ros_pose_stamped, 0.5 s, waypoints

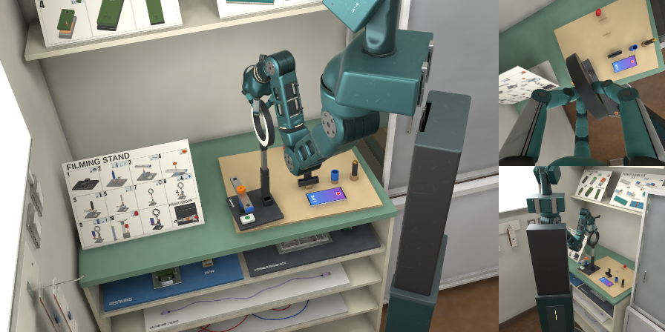R 430 -306 430, 17 -24 -96, -94 27 -23, 14, tips 0 -10 148, 22 13 153, -8 5 147. Base. Camera -135 1002 1375, 33 -70 -64, -93 -37 -7
pose: {position: {x: 0.4300, y: -0.3057, z: 0.4297}, orientation: {x: 0.587, y: -0.797, z: 0.146, w: 0.003}}
gripper: {position: 0.0140}
thumb: {thumb_x: 0.0000, thumb_y: -0.0102, thumb_z: 0.1484}
index: {index_x: 0.0224, index_y: 0.0129, index_z: 0.1532}
middle: {middle_x: -0.0085, middle_y: 0.0049, middle_z: 0.1474}
base: {forward: 0.0000, left: 0.0000, turn_left: 0.000}

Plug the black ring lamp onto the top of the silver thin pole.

pose: {position: {x: 0.4298, y: -0.3055, z: 0.4304}, orientation: {x: 0.587, y: -0.797, z: 0.146, w: 0.003}}
gripper: {position: 0.0000}
thumb: {thumb_x: 0.0000, thumb_y: -0.0046, thumb_z: 0.1451}
index: {index_x: -0.0010, index_y: -0.0010, index_z: 0.1407}
middle: {middle_x: 0.0004, middle_y: 0.0000, middle_z: 0.1416}
base: {forward: -0.0001, left: 0.0000, turn_left: -0.001}
